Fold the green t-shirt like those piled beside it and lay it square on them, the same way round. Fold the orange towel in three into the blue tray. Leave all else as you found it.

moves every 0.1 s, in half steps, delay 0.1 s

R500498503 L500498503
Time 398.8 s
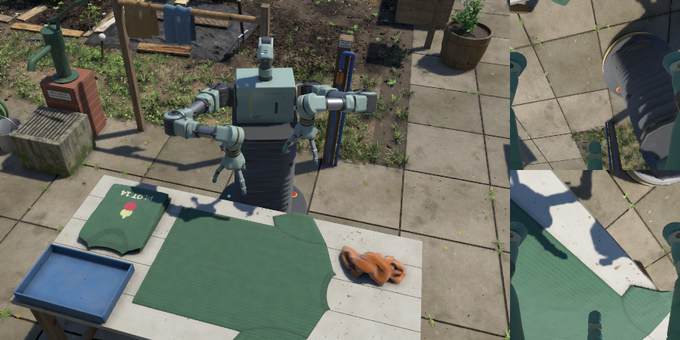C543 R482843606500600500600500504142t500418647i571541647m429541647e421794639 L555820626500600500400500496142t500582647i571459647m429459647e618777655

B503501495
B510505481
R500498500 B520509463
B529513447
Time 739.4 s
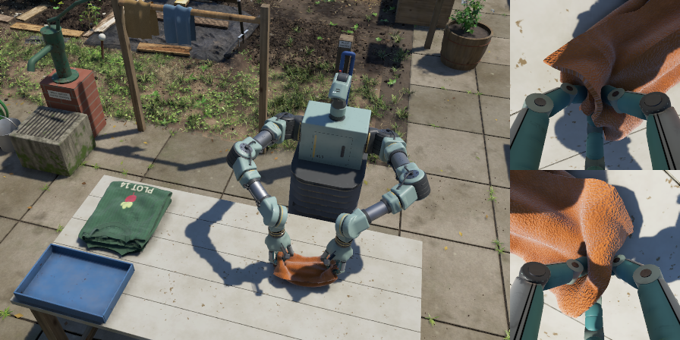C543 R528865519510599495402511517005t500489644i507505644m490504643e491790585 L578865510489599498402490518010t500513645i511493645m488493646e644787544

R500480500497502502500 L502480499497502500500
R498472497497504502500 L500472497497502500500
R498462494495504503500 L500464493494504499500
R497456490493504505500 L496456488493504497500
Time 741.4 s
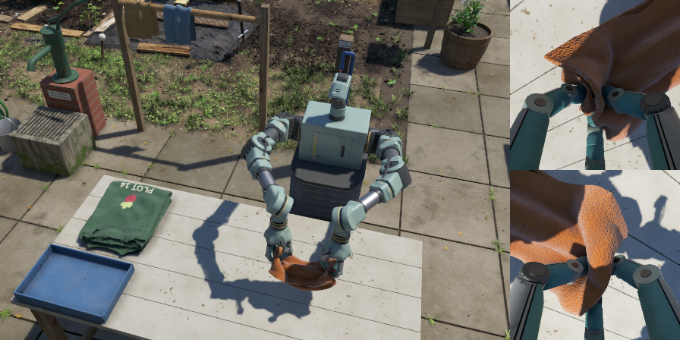C543 R523840502498598483404503526005t500489644i508505645m490505643e506780581 L571840489492599485404497527010t500513645i511493645m488493646e627779548

hold
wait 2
B500499500
B500495500
B500490500
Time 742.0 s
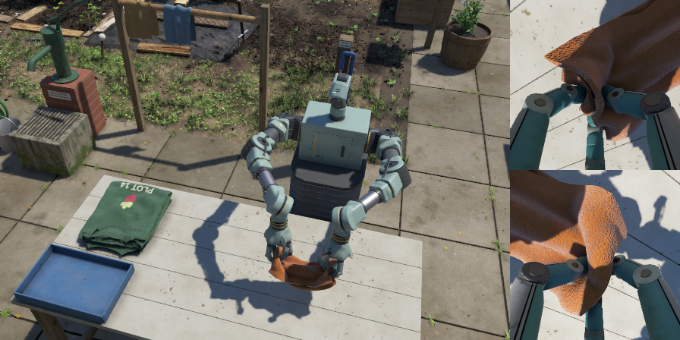C543 R523840502498598482404503526005t500489644i508505645m490505643e506780581 L571840489492599485404497527010t500513645i511493645m488493646e626779548

B501483500
B501477500
B501471500
R495498503 B501466500
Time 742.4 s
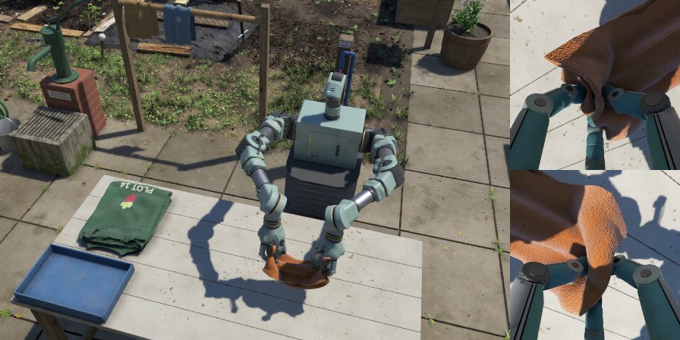C543 R516840503498598483404503526005t500489644i508505645m490505643e499780582 L564840490492598485404496527010t500513645i511493645m488493646e620779549

B502460500
B502455500
B502450499
B502446499
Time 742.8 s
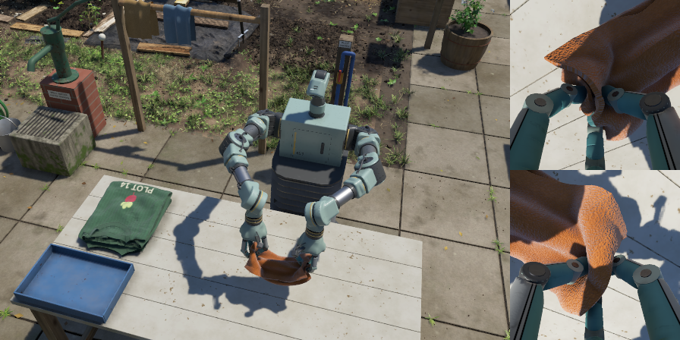C543 R500840507498598482404503526005t500489644i508505645m490505643e484780586 L547840494492598485404496527010t500513645i511493645m488493646e605779553

B503441500
B503438500
B503434500
B503431499
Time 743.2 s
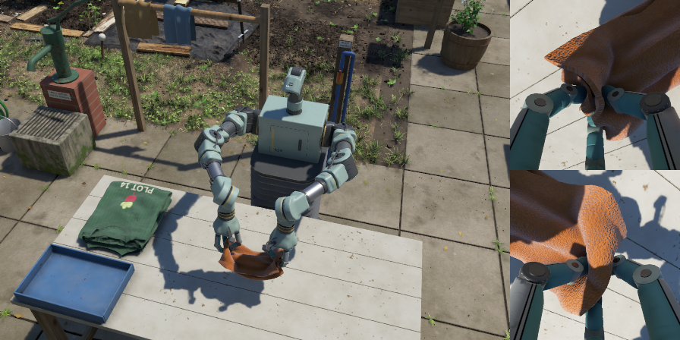C543 R472840514498598482404503526005t500489644i508505645m490505643e454780593 L520840500492599485404497527010t500513645i511493645m488493646e575779560

B503428499
B503427499
B503425500
B503423500
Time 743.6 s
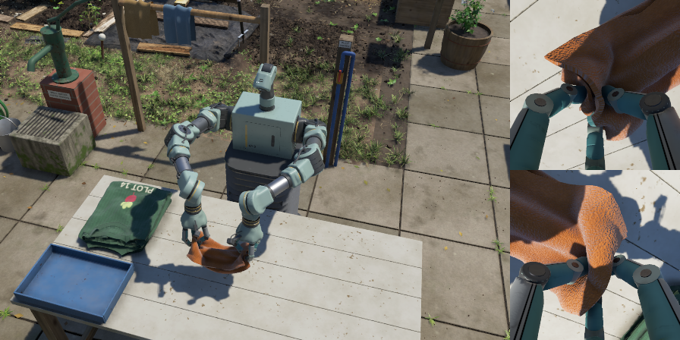C543 R442840521498598482404503527005t500489644i508505645m490505643e425780600 L490840507492599485404497527010t500513645i511493645m488493646e545779566

B503422500
B503423499
B503423499
B503424500
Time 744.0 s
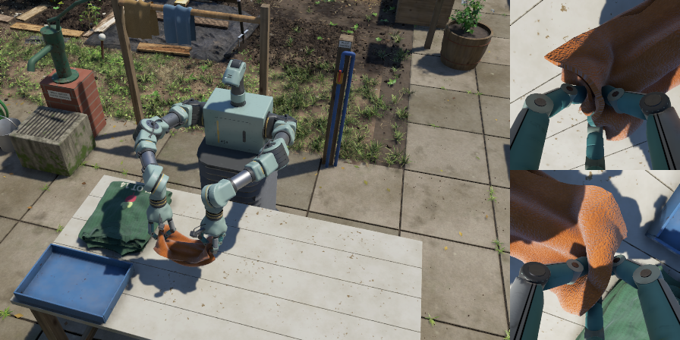C543 R414840527498598482404503527005t500489644i508505645m490505643e401780606 L462840514492599485404497528010t500513645i511493645m488493646e522779572

B503425500
B503427500
B503428499
B503431500
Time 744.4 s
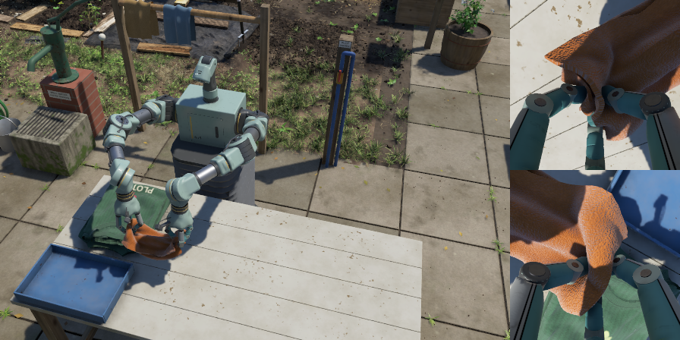C543 R384840534498598482404503527005t500489644i508505645m490505643e371780613 L432840521492599485404497528010t500513645i511493645m488493646e491779579

B503434500
B503438500
B502442499
B502447499
